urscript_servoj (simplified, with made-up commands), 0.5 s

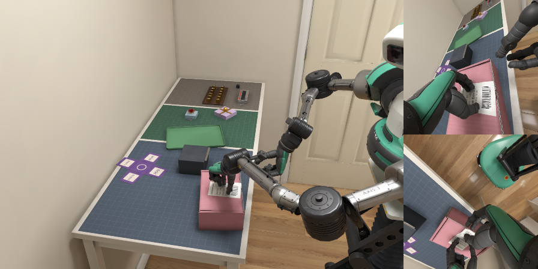R joints 71 45 -90 125 42 -78 -102, 444 -85 146, 90 12 -42, -42 -3 -91, 15, tips 15 32 125, 24 62 125, 6 62 125, -10 41 66, -21 39 60. L joints 70 25 -82 78 74 -47 -6, 545 -18 98, 0 0 -100, -55 83 -1, 36, tips 15 -22 124, 24 -73 125, 6 -73 125, -10 -40 66, -21 -39 60. Torso joints 351. Base. Camera 419 933 888, 18 -84 -51, -98 -20 -2
right: servoj([1.2343, 0.7903, -1.5654, 2.1877, 0.7341, -1.3678, -1.7819])
right: rq_move(214)
right: set_thumb([0.015, 0.032, 0.125])
right: set_index([0.024, 0.062, 0.125])
right: set_middle([0.006, 0.062, 0.125])
right: set_ring([-0.010, 0.041, 0.066])
right: set_little([-0.021, 0.039, 0.060])
left: servoj([1.2219, 0.4363, -1.4343, 1.3542, 1.3000, -0.8186, -0.1016])
left: rq_move(159)
left: set_thumb([0.015, -0.022, 0.124])
left: set_index([0.024, -0.073, 0.125])
left: set_middle([0.006, -0.073, 0.125])
left: set_ring([-0.010, -0.040, 0.066])
left: set_little([-0.021, -0.039, 0.060])
set_torso([0.351])
set_base([0.000, 0.000, 0.0000])

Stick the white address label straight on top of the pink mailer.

right: servoj([1.2323, 0.7896, -1.5669, 2.1843, 0.7325, -1.3648, -1.7826])
right: rq_move(215)
right: set_thumb([0.015, 0.031, 0.124])
right: set_index([0.024, 0.061, 0.125])
left: servoj([1.2317, 0.4827, -1.4254, 1.4511, 1.4454, -0.8700, -0.3304])
left: rq_move(158)
left: set_thumb([0.015, -0.021, 0.124])
left: set_index([0.023, -0.072, 0.125])
left: set_middle([0.007, -0.073, 0.126])
left: set_ring([-0.010, -0.040, 0.067])
left: set_little([-0.020, -0.039, 0.059])
set_torso([0.352])
set_base([0.000, 0.000, 0.0001])
